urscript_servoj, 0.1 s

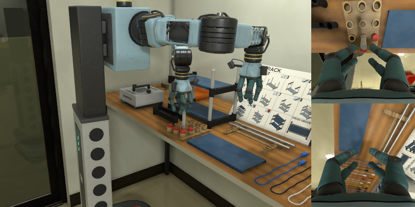R joints 101 83 -105 118 89 -86 9, 399 -361 998, 0 0 -100, 91 42 0, 27, tips 19 -22 131, 19 21 131, -19 21 131, -19 -21 131. L joints 87 -12 -109 99 -96 72 32, 252 -127 900, 0 0 -100, 17 -99 0, 27, tips 19 22 131, 19 -21 131, -19 -22 131, -19 21 131. Torso joints 749. Base. Camera -323 -1116 1297, 40 86 -31, 91 -42 1
servoj([1.7659, 1.4563, -1.8309, 2.0553, 1.5553, -1.4989, 0.1614]) # right
rq_move(194) # right
set_thumb([0.019, -0.022, 0.131]) # right
set_index([0.019, 0.021, 0.131]) # right
set_middle([-0.019, 0.021, 0.131]) # right
set_ring([-0.019, -0.021, 0.131]) # right
servoj([1.5261, -0.2056, -1.9003, 1.7281, -1.6713, 1.2599, 0.5583]) # left
rq_move(194) # left
set_thumb([0.019, 0.022, 0.131]) # left
set_index([0.019, -0.021, 0.131]) # left
set_middle([-0.019, -0.022, 0.131]) # left
set_ring([-0.019, 0.021, 0.131]) # left
set_torso([0.749])
set_base([0.000, 0.000, 0.0000])

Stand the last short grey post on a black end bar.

rq_move(193) # right
set_index([0.019, 0.022, 0.131]) # right
servoj([1.4985, -0.2153, -1.9356, 1.7058, -1.6994, 1.2325, 0.5583]) # left
rq_move(193) # left
set_index([0.019, -0.022, 0.131]) # left
set_base([0.000, 0.000, 0.0003])
